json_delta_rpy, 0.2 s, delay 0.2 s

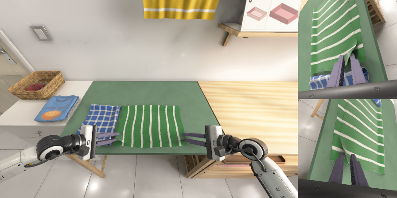R 409 -187 807, 47 57 -67, 82 -1 57, 16. L 410 169 808, 47 -57 -67, -82 0 -58, 16. Base. Head 0 45. Camera 151 0 1341, 71 0 -71, 0 -100 0

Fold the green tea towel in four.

{"right": {"position": {"x": -8.0, "y": -5.5, "z": 0.8}}, "left": {"position": {"x": -7.2, "y": 6.3, "z": 0.0}}}
